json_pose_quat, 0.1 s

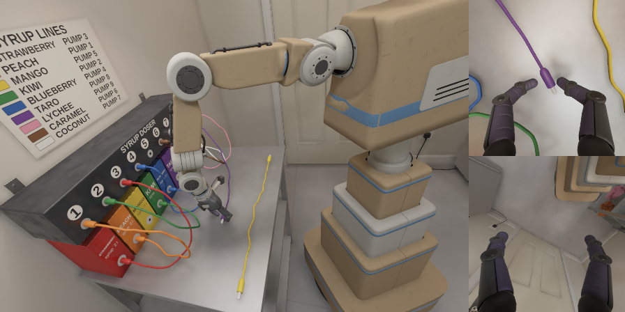R 272 -344 285, 0 0 -100, 0 100 0, 126, tips 0 -74 146, 0 74 147. L 46 617 15, 12 -16 -98, -79 -62 0, 31, tips 0 25 144, 0 -23 144. Base. Camera -477 569 609, 82 -8 -57, -25 -94 -22
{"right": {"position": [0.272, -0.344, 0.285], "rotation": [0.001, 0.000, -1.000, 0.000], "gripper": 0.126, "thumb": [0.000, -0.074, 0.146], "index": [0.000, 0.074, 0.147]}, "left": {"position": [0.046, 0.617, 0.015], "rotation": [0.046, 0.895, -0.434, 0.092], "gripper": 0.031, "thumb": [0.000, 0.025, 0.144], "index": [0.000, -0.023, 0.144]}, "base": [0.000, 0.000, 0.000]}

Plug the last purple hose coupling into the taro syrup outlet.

{"right": {"position": [0.271, -0.345, 0.285], "rotation": [0.000, 0.000, -1.000, 0.000]}, "left": {"rotation": [0.043, 0.896, -0.434, 0.082], "gripper": 0.010, "thumb": [0.000, 0.021, 0.144], "index": [0.000, -0.017, 0.143]}}
